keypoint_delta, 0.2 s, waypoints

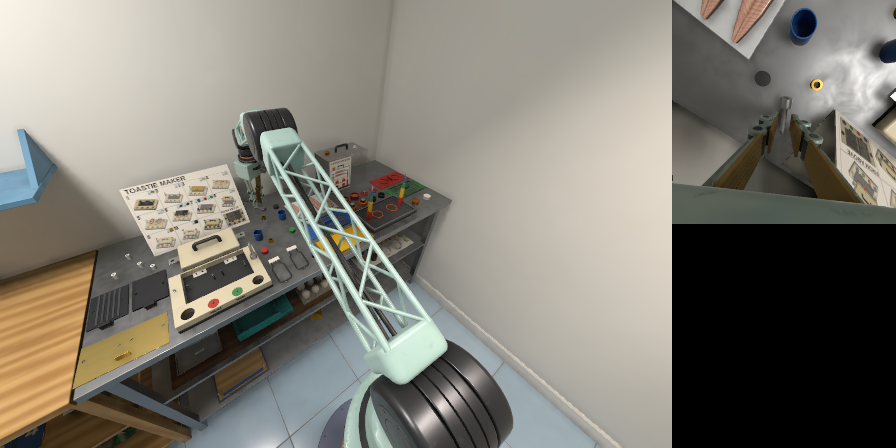R -423 684 1004, -6 100 3, -44 0 -90, 25. Base. Camera 743, 0 64 76, 100 0 0

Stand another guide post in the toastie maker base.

R500509499 B500500500
